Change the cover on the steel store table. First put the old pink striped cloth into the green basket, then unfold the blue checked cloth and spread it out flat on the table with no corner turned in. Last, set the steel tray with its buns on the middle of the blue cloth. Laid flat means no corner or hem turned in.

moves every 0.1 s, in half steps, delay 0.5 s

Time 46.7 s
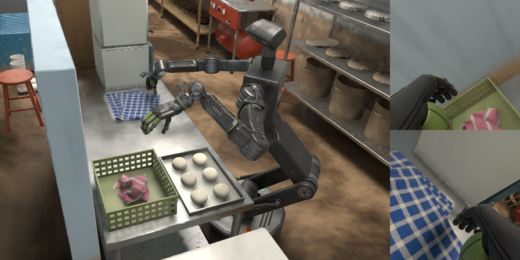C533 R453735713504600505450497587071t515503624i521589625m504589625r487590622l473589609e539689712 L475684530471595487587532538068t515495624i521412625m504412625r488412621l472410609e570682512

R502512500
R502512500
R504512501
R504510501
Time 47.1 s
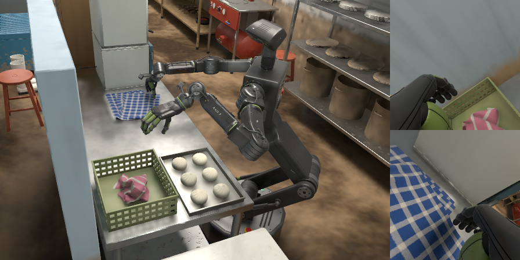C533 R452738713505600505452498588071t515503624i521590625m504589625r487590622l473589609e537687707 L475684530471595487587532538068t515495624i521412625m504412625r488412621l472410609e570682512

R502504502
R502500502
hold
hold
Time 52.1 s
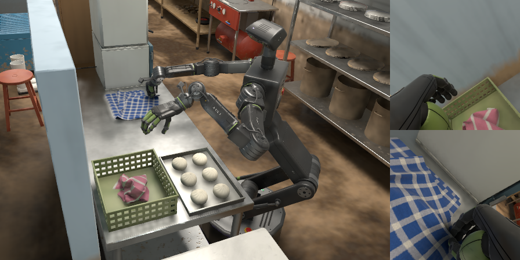C533 R452744714505600504452498588000t517545619i521561623m505561623r487563622l472564609e537690705 L475684530471595487587532538068t515495624i521412625m504412625r488412621l472410609e570682512

R503504496t500507497i499490497r500497500l500498500
Rm500497499l500498500
Rt501508497i500489497m500497499
R505504497
Rm500497499r500499500l500499500
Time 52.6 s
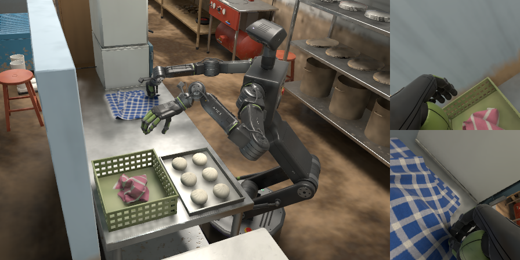C533 R452743714505600505452498588000t517546619i521560624m504558623r487558622l473560609e537690705 L475684530471595487587532538068t515495624i521412625m504412625r488412621l472410609e570682512

Rt501509496i500488496m500496499r500498500l500498500
R502496500500500500500
R501490496t500510496i499488496
R499480494
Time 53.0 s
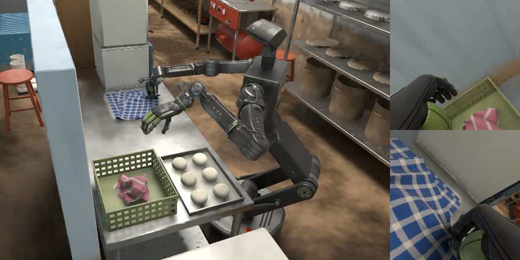C533 R452743714505600505452498588000t517546620i521559625m504556623r487555622l473557609e537690705 L475684530471595487587532538068t515495624i521412625m504412625r488412621l472410609e570682512

R496458491i499488496m500497499r500499500
R495438487500496500500l500499500
R495430475501484504500t501511495
R496428467502472509500r500499500e507472548
R498430461504466511500e507466548
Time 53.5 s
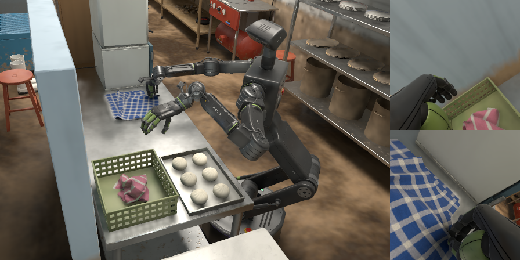C533 R452742713505600505452498588000t517546620i521559625m504554623r487553622l473555609e537689705 L475684530471595487587532538068t515495624i521412625m504412625r488412621l472410609e570682512

R498432457504466511500i499488495e509468536
R499432453504466513500e506470530
R502434449504464513500e505474525
R507438444504464511500
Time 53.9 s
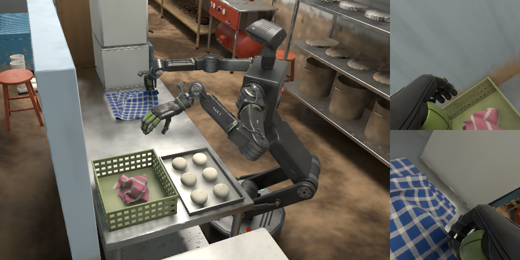C533 R449727707501600506443496582000t517546621i522558625m504553623r487552622l473554609e537683709 L475684530471595487587532538068t515495624i521412625m504412625r488412621l472410609e570682512

R511436437504466511500
R519438424502466509500
R527440416502464509500
R533446409502464509500
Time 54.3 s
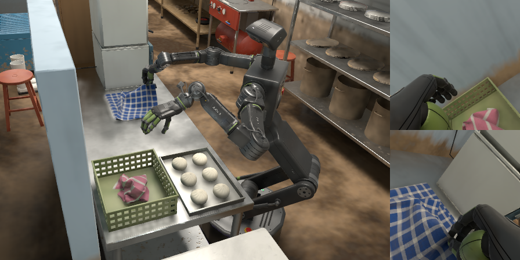C533 R448715699492599509426488566000t517546620i522558625m504553623r487552622l473554609e539677715 L475684530471595487587532538068t515495624i521412625m504412625r488412621l472410609e570681512

R535456407501466506500i498488496e498476487
R540468404501464506500
R544484405501462504500
R545498405500464502500t501512495m500498499e495498483
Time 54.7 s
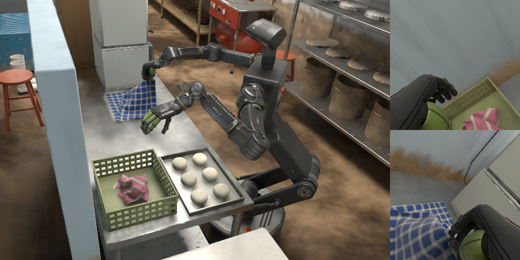C533 R451702683482598509412480544000t517546620i522558625m504553623r487552622l473554609e540673718 L475684530471595487587532538068t515495624i521412625m504412625r488412621l472410609e570681512

R545512405498464500500l500499500e499482485
R547524407498464500500i500487495e498470479
R549534410498464500500m501497499r500499500e495492476
R546544413498466500500e491520474
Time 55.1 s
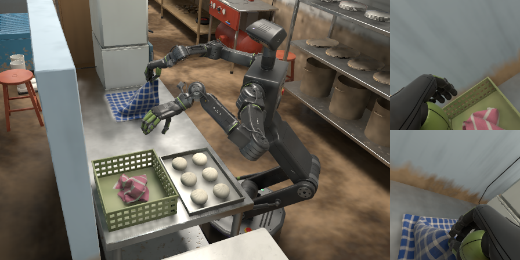C533 R458694662475597505405475518000t516546621i521558625m504553623r487552622l473554609e540668717 L475684530471595487587532538068t515495624i521412625m504412625r488412621l472410609e570682512

R541552416498470500500e490532469
R538562422498472500500e490538467
R537568426500472500500e491552465
R535570429500474502500
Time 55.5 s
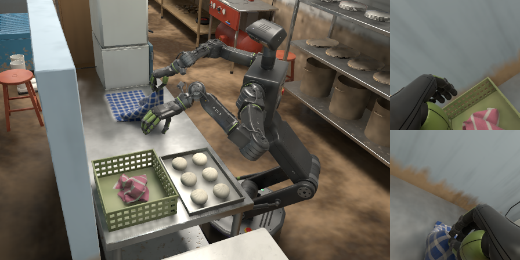C533 R467698641475597498404475492000t516546621i521558625m504553623r487552622l473553609e539665714 L475684530471595487587532538068t515495624i521412625m504412625r488412621l472410609e570682512

R532566433498478500500
R526558440498486498500
R521548447501496496500
R516544452503500495500e503542445
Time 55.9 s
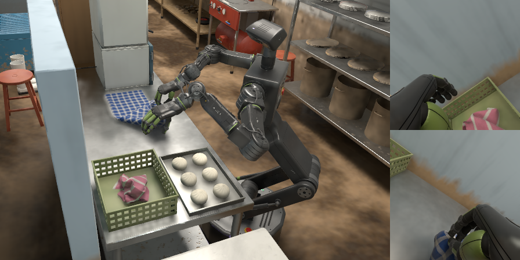C533 R476713620477597492409475468000t517546621i522558625m504553624r487551622l473553609e536674706 L475684530471595487587532538068t515495624i521412625m504412625r488412621l472410609e570681512

R513538458e505542452
R510526469500500498500e505528464
R507514483500500498500
hold
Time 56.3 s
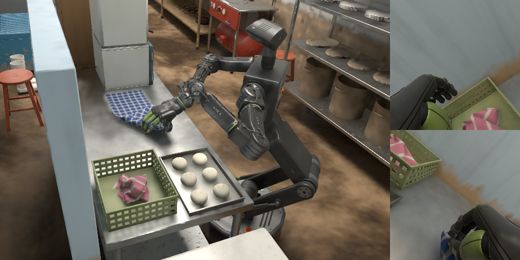C533 R481725607479597489413476458000t517546621i522558625m504553624r487551622l473553609e536681699 L475684530471595487587532538068t515495624i521412625m504412625r488412621l472410609e570681512

R502500498
hold
hold
R502498502
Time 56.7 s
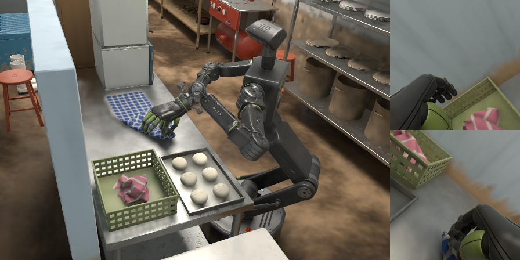C533 R483733599481598491412479458000t517546621i522558625m504553624r487551622l473553609e536689690 L476684530471595487587532538068t515495624i521412625m504412625r488412621l472410609e570682512

hold
R501498504
hold
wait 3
R494492501497498504500
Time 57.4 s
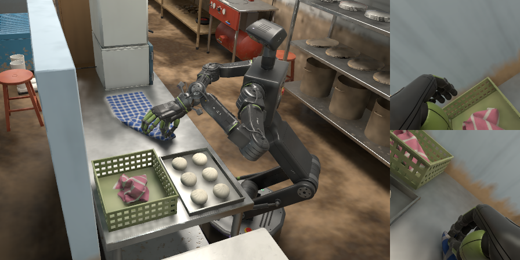C533 R483734599482598491412480458000t517546621i522558625m504553624r487551622l473553609e536689688 L476684530471595487587532538068t515495624i521412625m504412625r488412621l472410609e570682512

R486484497494496509500
R473470495491494515500
R463462491487490522500
R455462489487488526500
R451472488484486527500
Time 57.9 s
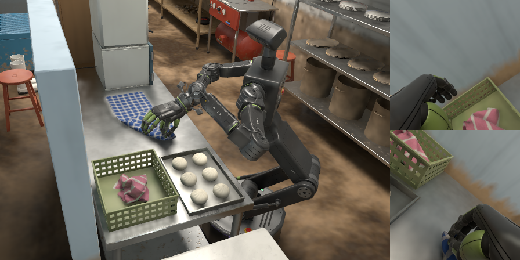C533 R483733599481598491412479457000t517546621i522558625m504553624r487551622l473553609e536689689 L476684530471595487587532538068t515495624i521412625m504412625r488412621l472410609e570682512

R447492487480484527500
R447512487481484525500
R451526490481486523500
R457532489484486521500
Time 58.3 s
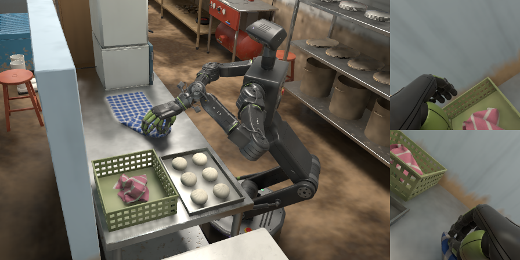C533 R476727597470594482418465454000t517546621i522558625m504553624r487551622l473553609e536689690 L476684530471595487587532538068t515495624i521412625m504412625r488412621l472410609e570682512

R469528492489490516500
R482516496492494511500
R494506501
hold
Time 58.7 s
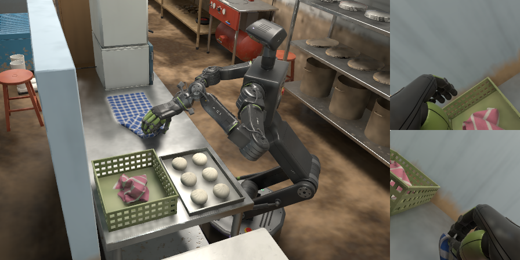C533 R463726593456583467433445451000t517546621i522558625m504553624r487551622l473553609e538695690 L475684530471595487587532538068t515495624i521412625m504412625r488412621l472410609e570682512

hold
hold
hold
Rm500497499 Lt500495500i500506500m500505500r500505500l500504500
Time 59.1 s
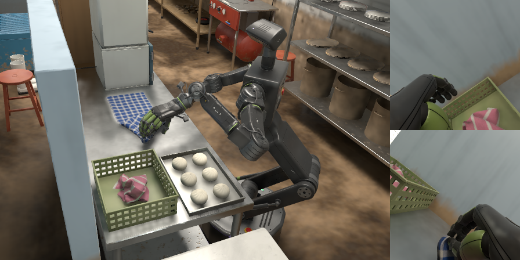C533 R457732592450576458442435451000t517546621i522558625m504553624r487551622l473553609e541704685 L475684530471595487587532538068t515495624i521412625m504412625r488412621l472410609e570682512

R502496500t500505498i498493497m500502500r500505500l499504501 Lt500487500i500514500m500512500r500512500l500512500
Rt499489502i499505499m500511501r500514501l499510501 Lm500512500r500512500l500512500
Rt499477503i499513500m500515501r500518500l500518501 Lt500489500i500505500m500511500r500510500l500510500
R502498500t499475503i500515500m500513501l500514500 Lt500497500i500504500m500505500
Rt499483502i500511501m500511501r500508499l501508500 Lt500498500m500503500r500503500l500502500
Rt500493501r500506500l501506499 Lt500501500i500501500m499500500
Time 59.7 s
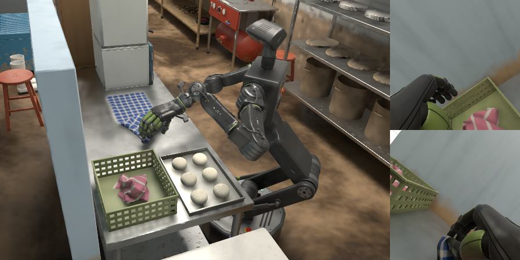C533 R457732591450576458442435451000t517546621i522558625m504553624r487552622l472554609e541705685 L475684530471595487587532538058t515490624i521418625m504417625r488417622l472415609e570682512

Rr500504500 Lt500493499i500503500m500502500
Lt500498500i500501500m500501500
Rt500501500 Lt500492499i500504500m500502500
Ri500499500 Lt500502500i500499500m500499500
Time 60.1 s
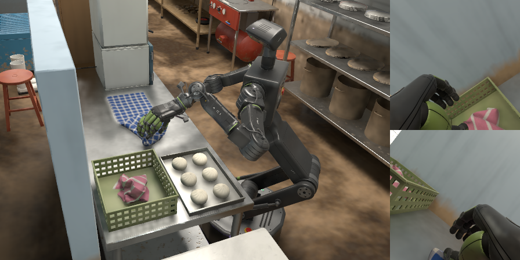C533 R457732591450576457442435451029t515524624i521571625m504567625r487569622l472570610e541705685 L475684530471595487587532538040t515481624i521426625m504427625r488426622l472425609e570682512

R502496500 Lt500502500
Re497488495
R504496499 L501498504
R504494499
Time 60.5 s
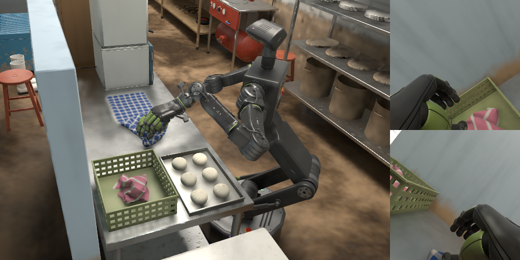C533 R457732591450576457442435451037t515521625i521573626m504573625r487573622l473575609e541705685 L476684530471595487587532538032t515476624i521429625m504429625r488427622l472425609e570682512

R505492497 L501498504
R504486499 L501496504
R509466504 L500496510
R512444513 L501498515
R512434521 L501498516
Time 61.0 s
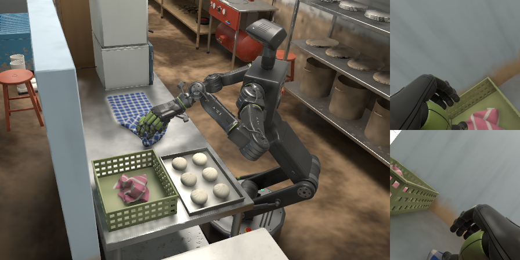C533 R457731591450576458442434451036t515521625i521572626m504573625r487573622l473575609e541704685 L475684530471595487587532538036t515479624i521427625m504427625r488427622l472425609e570681512

R508438530 L500498520
R502448553503508496500e488450549 L494508552500504500500
R492460580505518493500e493454558 L485518587500510498500
R485472597506524489500e498458561 L481524604501512496500
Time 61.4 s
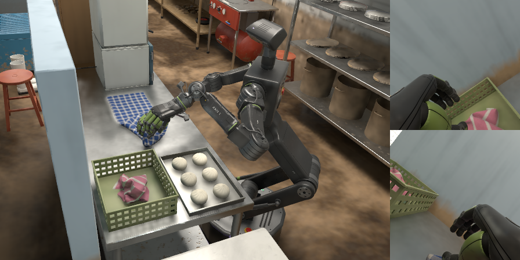C533 R458726591450576458442434451036t515521625i521572626m504573625r487573622l473575609e539700688 L475684532471595487587532538036t515479624i521427625m504427625r488427622l472425609e569681512

R483480605504524489500e502462562 L481524606500510498500
R483482607506524489500e507470558 L481524604502510498500
R481482604506524489500e509468555 L482524602502512498500
R481482604506522489500e510462551 L483526605500512498500
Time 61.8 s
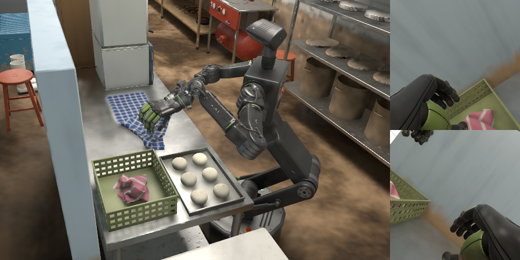C533 R460715598450576459440435452036t515521625i521572626m504573625r487573622l473575609e537692696 L475685537471595487587532537036t515479624i521427625m504427625r488427622l472425609e566680512

R483482605506524489500e513468547 L484526603501512496500
R483482605506524491500e515470546 L487522604502512498500
R485490607506524491500 L491526604502512498500
R489498604506520491500 L505528605501510496500
